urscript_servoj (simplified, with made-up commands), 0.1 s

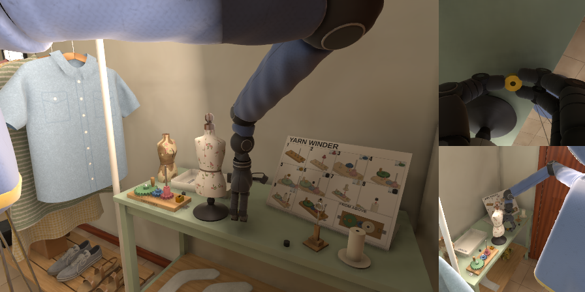R joints 94 41 -119 105 -61 -5 -58, 727 -247 32, 3 2 -100, -87 -49 -4, 15, tips 0 -21 158, 15 17 160, -15 17 160. Torso joints 772. Base. Camera 131 -736 469, 69 69 -24, 71 -71 -1
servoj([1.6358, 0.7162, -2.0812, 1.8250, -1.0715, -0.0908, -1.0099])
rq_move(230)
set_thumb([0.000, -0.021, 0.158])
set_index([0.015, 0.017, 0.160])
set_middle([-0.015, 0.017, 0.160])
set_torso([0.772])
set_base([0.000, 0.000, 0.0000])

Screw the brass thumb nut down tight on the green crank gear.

servoj([1.6539, 0.8058, -2.0993, 1.9774, -1.0267, -0.1612, -1.0519])
rq_move(254)
set_thumb([0.000, -0.016, 0.156])
set_index([0.015, 0.012, 0.158])
set_middle([-0.015, 0.012, 0.158])
set_base([0.000, 0.000, 0.0010])
